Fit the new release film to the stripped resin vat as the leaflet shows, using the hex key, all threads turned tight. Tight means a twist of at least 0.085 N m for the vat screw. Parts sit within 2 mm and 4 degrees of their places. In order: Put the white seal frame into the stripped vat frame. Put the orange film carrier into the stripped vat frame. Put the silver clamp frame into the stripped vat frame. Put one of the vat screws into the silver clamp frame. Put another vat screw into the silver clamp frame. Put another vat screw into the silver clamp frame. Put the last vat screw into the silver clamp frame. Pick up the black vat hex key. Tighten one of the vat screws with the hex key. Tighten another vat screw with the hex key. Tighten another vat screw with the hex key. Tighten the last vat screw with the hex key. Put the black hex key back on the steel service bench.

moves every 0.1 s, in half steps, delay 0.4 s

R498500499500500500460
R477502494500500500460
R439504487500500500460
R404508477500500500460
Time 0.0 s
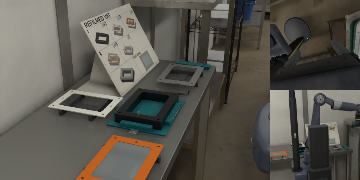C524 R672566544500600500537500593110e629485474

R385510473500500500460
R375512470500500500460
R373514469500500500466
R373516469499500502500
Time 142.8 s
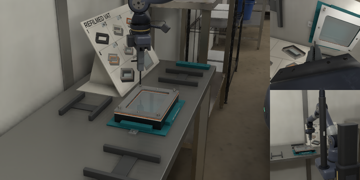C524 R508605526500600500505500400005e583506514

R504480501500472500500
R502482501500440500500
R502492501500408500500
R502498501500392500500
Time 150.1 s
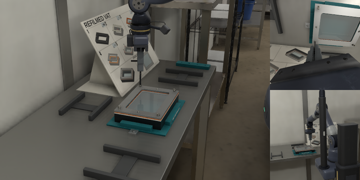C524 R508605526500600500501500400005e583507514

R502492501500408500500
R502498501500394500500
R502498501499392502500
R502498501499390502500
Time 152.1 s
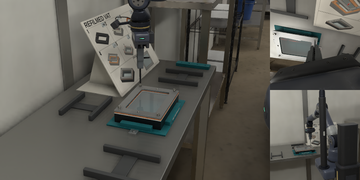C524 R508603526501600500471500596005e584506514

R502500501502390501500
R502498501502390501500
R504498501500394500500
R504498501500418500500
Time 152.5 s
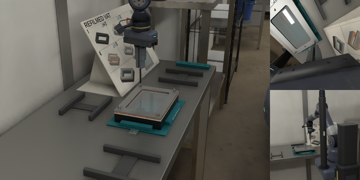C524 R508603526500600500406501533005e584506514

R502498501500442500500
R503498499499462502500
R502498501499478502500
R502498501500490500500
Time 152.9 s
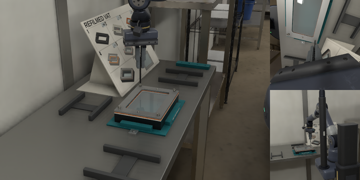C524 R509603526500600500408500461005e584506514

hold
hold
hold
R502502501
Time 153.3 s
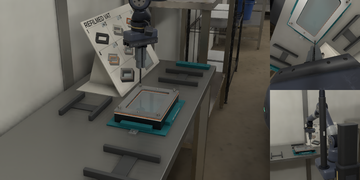C524 R508602526500600500418500443005e584506514

R502508501
R504512501
R504512501500506500500
R502506501500544500500
R502502501500586500500
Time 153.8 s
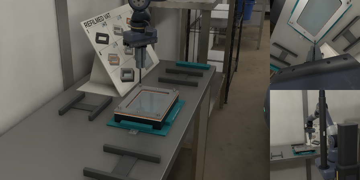C524 R508603526500600500418500443005e583506514

R502502501500606500500
R502502501500608500500
R502502501500608500500
R502502501500608500500
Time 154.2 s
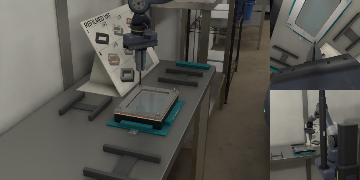C524 R508605526500600500404500473005e583507514

R502502501500608500500
R504502501500610500500
R504502501498610499500
R504502501498610499500
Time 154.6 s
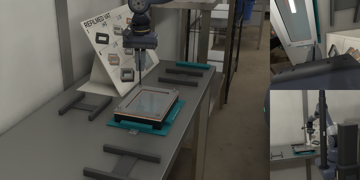C524 R508605526500600500409500542005e583507514

R504502501500610500500
R504502501500610500500
R504502501498610499500
R504502501498608499500
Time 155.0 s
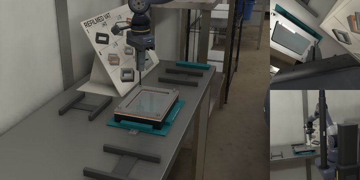C524 R508605526500600500478500598005e583507514

R504502501501608498500
R504502501501608498500
R504502501498608499500
R504502501498610499500
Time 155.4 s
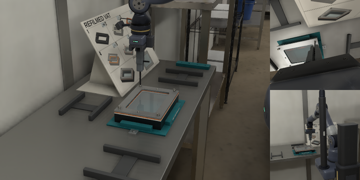C524 R508605526500600500548501588005e583506514

R504502501500610500500
R504502499500608500500
R504502501500610500500
R502502501498608499500
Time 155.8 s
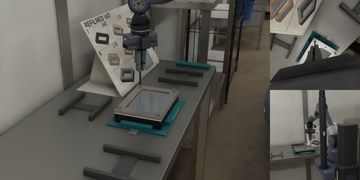C524 R508605526500600499599500515005e583507514

R502502501498608499500
R503502499500608500500
R503502499500608500500
R502502501500602500500
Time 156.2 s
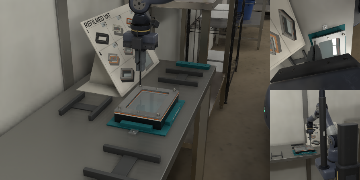C524 R508605526500600500579500438005e583506514

R502502501498564499500
R502502501500524500500
hold
hold
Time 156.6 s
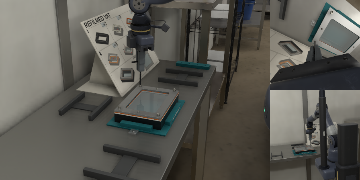C524 R508605526500600500520500402005e583506514

R504490501500490500500
R504480501500472500500
R502482501500438500500
R502492501500408500500
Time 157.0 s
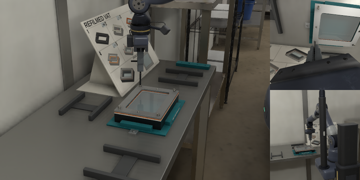C524 R508605526500600500501500400005e583507514

R502498501500394500500
R502498501500392500500
R502498501500392500500
R502500501500390500500
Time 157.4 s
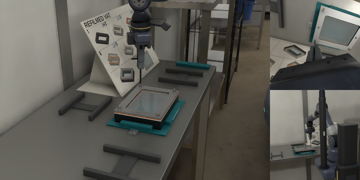C524 R509603526500600500534500406005e584506514

R502498501500390500500
R502498501500392500500
R502498501500390500500
R502498501500390500500
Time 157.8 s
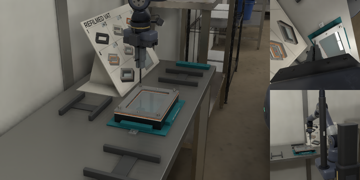C524 R508603526500600500592500461005e584506514

R502498501500392500500
R502498501500390500500
R502498501500390500500
R502498501500390500500
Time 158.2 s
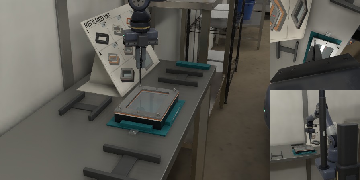C524 R508603526500600500591500541005e584506514

R502498501500390500500
R504498501500392500500
R504498501500392500500
R502498501500390500500
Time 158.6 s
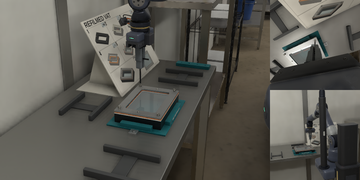C524 R508603526500600500531500595005e584506514

R503500499500390500500
R503500499499390502500
R502498501499390502500
R502496501502390501500
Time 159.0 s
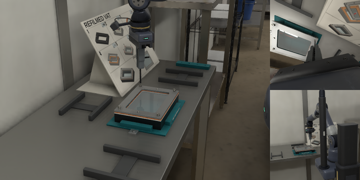C524 R508603526501600500451500587005e584506514

R502498501502392501500
R504498501500396500500
R504498501500418500500
R502498501500444500500
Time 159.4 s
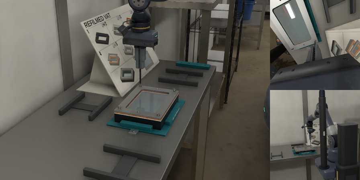C524 R508603526500600500401500512005e584506514

R502498501500464500500
R502500501499476502500
hold
R502498501500498500500
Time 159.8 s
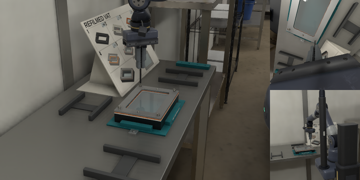C524 R508603526500600500410500456005e584506514

hold
hold
R504502501
R504508499
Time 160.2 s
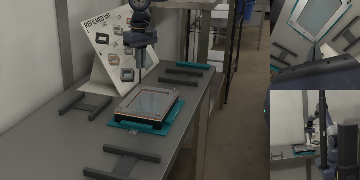C524 R508603526500600500418500443005e584506514

R503512499
R502512501500506500500
R502506501500544500500
R502502501500586500500
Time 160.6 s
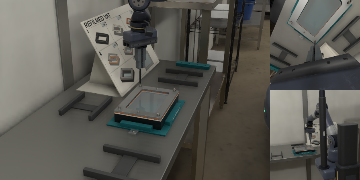C524 R509603526500600500418500443005e584506514

R502502501500604500500
R504502501498608499500
R504502501498610499500
R504502501500608500500
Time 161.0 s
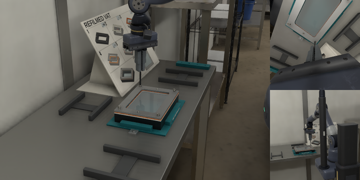C524 R508605526500600500407500463005e583507514

R504502501500608500500
R504502501500610500500
R504502501499608497500
R504502501499608497500
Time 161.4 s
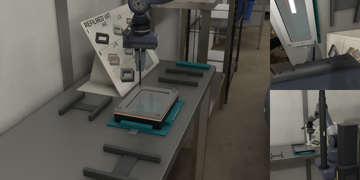C524 R508605526500600500409500542005e583506514

R504502501498608499500
R504502501500610500500
R504502501501608498500
R504502501499606497500
